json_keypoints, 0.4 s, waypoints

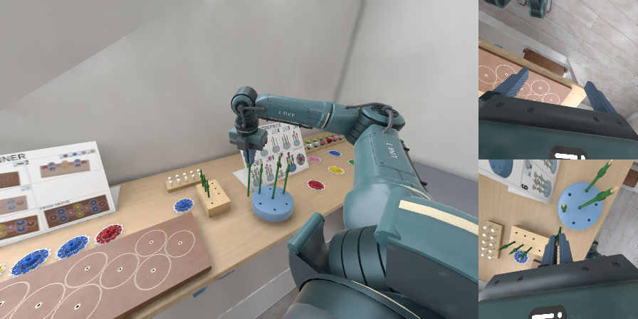R 425 -416 246, 9 -23 -97, -95 -31 -2, 6. L 338 331 235, 0 0 -100, 0 100 0, 110. Base. Head -43 30. Camera 96 -61 523, 64 -59 -50, -68 -73 0
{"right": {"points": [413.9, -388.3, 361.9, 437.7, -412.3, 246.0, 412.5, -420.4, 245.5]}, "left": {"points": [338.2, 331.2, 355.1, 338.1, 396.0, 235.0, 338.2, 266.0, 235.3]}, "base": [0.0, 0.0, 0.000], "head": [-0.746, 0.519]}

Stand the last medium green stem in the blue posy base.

{"right": {"points": [307.5, -414.3, 357.8, 325.8, -439.7, 241.5, 306.5, -445.1, 241.4]}, "left": {"points": [338.1, 331.0, 355.2, 338.1, 395.9, 235.1, 338.2, 265.9, 235.2]}, "head": [-0.745, 0.520]}
